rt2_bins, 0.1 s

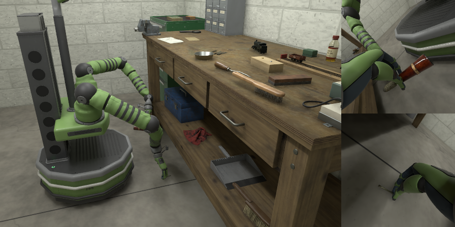R 501 -162 15, 1 8 -100, 11 -99 -7, 1, tips 15 32 146, 23 48 144, 6 49 144. L 470 171 241, 1 -15 -99, 39 91 -13, 23, tips 16 -23 147, 23 -61 144, 6 -61 144. Camera 90 -1688 1230, 27 87 -41, 95 -30 -1

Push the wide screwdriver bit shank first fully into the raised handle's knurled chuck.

0 129 128 128 129 128 142 255 128 128 128 128 128 128 128 128 128 128 128 128 128 128 128 237 128 128 128 128 128 128 128 128 128
